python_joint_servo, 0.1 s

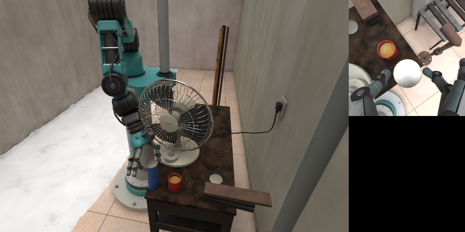R joints -39 62 108 -19 -14 49, 381 411 118, 12 50 -86, 98 -19 2, 52, tips 0 -34 122, 19 82 112, 0 33 123, -19 82 112. Camera 774 761 618, -73 -46 -51, -53 85 -1
arm.servo_j([-0.672, 1.074, 1.892, -0.333, -0.246, 0.847])
arm.gripper.move(0.052)
arm.move_thumb(0.000, -0.034, 0.122)
arm.move_index(0.019, 0.082, 0.112)
arm.move_middle(0.000, 0.033, 0.123)
arm.move_ring(-0.019, 0.082, 0.112)

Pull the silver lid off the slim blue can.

arm.servo_j([-0.665, 1.054, 1.897, -0.341, -0.223, 0.849])
arm.gripper.move(0.053)
arm.move_index(0.019, 0.085, 0.109)
arm.move_ring(-0.019, 0.085, 0.109)
